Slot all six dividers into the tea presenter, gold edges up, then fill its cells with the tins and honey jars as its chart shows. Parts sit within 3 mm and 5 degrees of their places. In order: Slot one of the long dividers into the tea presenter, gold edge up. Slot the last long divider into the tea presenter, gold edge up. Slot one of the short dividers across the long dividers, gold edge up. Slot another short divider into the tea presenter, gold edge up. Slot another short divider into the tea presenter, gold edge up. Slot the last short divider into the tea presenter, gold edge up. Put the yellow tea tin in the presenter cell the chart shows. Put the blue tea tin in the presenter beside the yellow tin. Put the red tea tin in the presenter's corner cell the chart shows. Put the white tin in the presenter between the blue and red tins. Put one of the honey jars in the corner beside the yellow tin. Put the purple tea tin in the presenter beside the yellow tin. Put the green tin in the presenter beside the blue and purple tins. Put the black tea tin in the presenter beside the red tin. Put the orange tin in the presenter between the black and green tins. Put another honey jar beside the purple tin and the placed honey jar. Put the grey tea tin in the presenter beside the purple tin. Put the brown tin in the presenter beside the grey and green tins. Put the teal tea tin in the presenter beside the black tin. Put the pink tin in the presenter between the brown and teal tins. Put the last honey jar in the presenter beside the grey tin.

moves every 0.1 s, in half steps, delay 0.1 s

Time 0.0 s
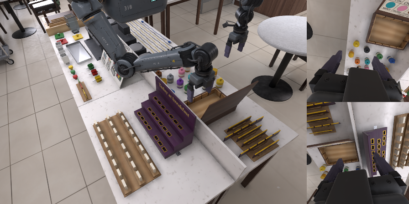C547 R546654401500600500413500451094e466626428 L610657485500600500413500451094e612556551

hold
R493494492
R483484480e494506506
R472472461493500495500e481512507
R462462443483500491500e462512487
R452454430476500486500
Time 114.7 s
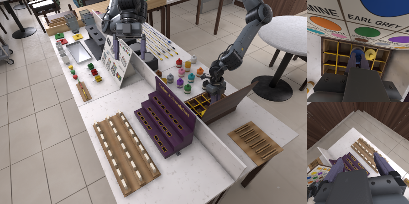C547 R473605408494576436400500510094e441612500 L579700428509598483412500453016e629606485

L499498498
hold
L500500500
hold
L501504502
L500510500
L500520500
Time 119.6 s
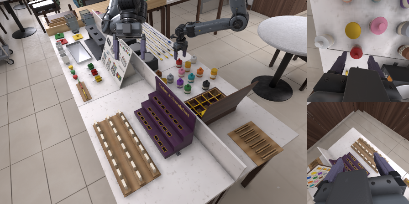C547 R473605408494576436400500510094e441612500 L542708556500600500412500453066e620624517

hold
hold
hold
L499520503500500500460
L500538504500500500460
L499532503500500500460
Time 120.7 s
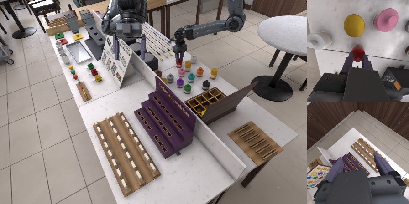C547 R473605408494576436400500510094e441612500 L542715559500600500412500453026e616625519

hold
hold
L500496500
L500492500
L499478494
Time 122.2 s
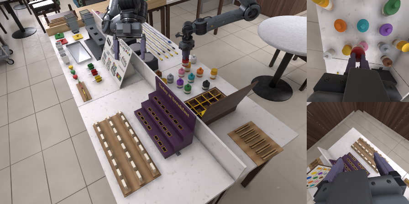C547 R473605408494576436400500509094e441612500 L551692529500600501412500453016e638616535

L551500408e475498589
L551500405e447508589
L553500409
L555500408
L554500406
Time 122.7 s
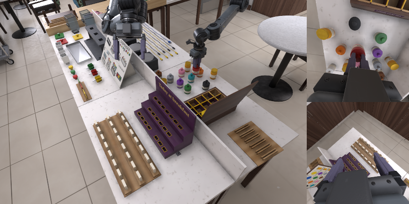C547 R473605408494576436400500509094e441612500 L566692505500600500412500453016e628616561

L553500404
L551498405
L551498405
L549498405
L549496405
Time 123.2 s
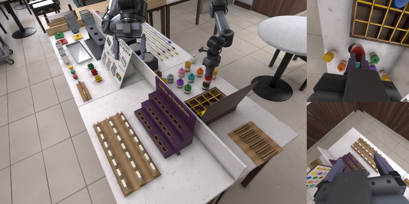C547 R473605408494576436400500510094e441612500 L583693478500600500412500453016e594626556

L549498405
L549500405
L550504406e514510401
L547512414
L543522424
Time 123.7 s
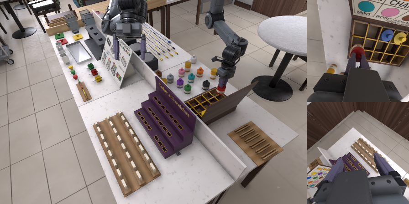C547 R473605408494576436400500510094e441612500 L597693452500600500412500453016e594630531

L531528445
L519528468
L506518487
L502506496
hold
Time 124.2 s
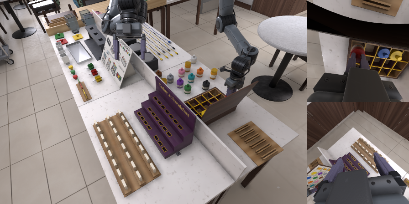C547 R473605408494576436400500510094e441612500 L603700442500600500412500453016e604629524

hold
L498506501
L498516501
L498528501
L498536501
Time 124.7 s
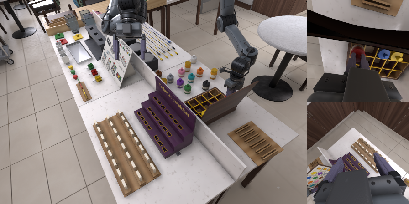C547 R473605408494576436400500510094e441612500 L603702442500600500412500452016e607628524

L500540500
L500538500
L500530500
L501520502
hold
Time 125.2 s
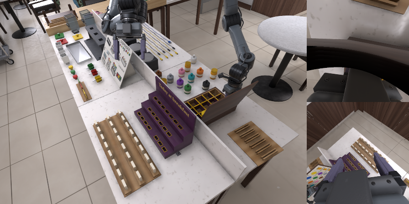C547 R473605408494576436400500510094e441612500 L603711442500600500412500452016e611627522

hold
L500502500
hold
L500502500500500500540
L500500500500500500540
L500500500500500500540
L500500500500500500540
L500498500500500500540
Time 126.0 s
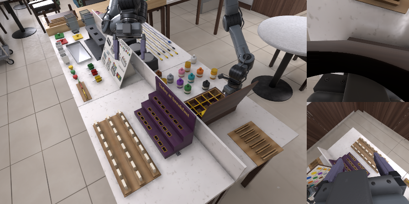C547 R473605408494576436400500510094e441612500 L603712442500600500412500453016e612627522

L500498500500500500537
L499494503
L497482511
L494472525
L487472549
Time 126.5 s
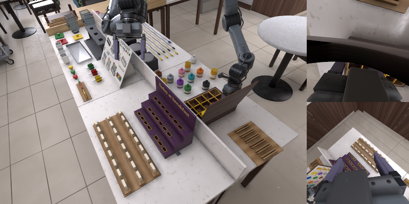C547 R473605408494576436400500510094e441612500 L603710443500600500412500452066e611627524

L482480576
L478488594
L477494599e507490591
L475498600
L475500600
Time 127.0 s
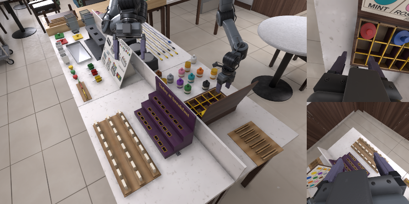C547 R473605408494576436400500510094e441612500 L597705466500600500412500452066e609626549

L476500602
L476500602
L476502602
L475502600
L475500600e579442537
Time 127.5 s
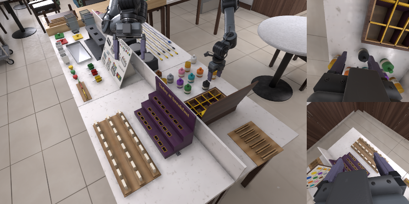C547 R473605408494576436400500510094e441612500 L590705494500600500412500452066e623614570

L475500600e581444520
L475500600
L475502600
L476502602
L478500601
